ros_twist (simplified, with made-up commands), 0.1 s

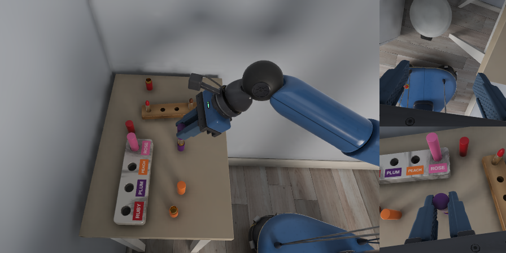R 532 -436 104, 65 -6 -76, -10 -100 0, 20. L 519 -64 130, 7 -8 -99, -10 -99 7, 94. Camera 593 -148 612, -13 -50 -86, -98 18 5

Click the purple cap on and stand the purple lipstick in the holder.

right_twist: {linear: {x: 0.001, y: -0.002, z: -0.080}, angular: {x: 0.00, y: 0.00, z: 0.00}}
right_gripper: {position: 0.000}
left_twist: {linear: {x: 0.000, y: 0.000, z: 0.000}, angular: {x: 0.00, y: 0.00, z: 0.00}}
left_gripper: {position: 0.094}
